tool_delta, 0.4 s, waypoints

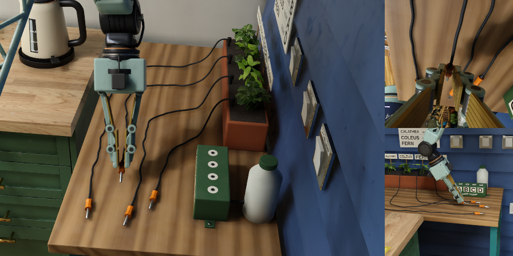R -117 777 931, 5 87 -49, 100 -4 3, 14. Camera 843, 4 59 81, 100 -7 0

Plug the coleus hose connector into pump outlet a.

R481567456503548524486
